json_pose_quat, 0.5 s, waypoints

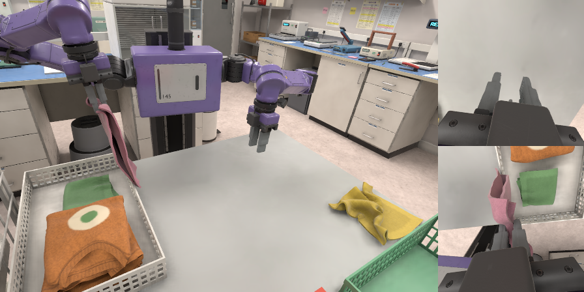R 412 -271 1067, -2 10 -99, 18 -98 -11, 10. L 463 171 915, 0 -5 -100, -99 -17 1, 33. Base. Camera 1070 -202 1319, -80 32 -51, 34 94 5
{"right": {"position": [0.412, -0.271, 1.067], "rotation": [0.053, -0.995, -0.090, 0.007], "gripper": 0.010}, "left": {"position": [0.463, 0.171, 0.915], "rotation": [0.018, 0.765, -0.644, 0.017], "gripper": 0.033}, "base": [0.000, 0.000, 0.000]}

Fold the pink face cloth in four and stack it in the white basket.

{"right": {"position": [0.413, -0.291, 1.094], "rotation": [0.052, -0.995, -0.089, 0.007], "gripper": 0.006}, "base": [0.000, 0.000, 0.001]}
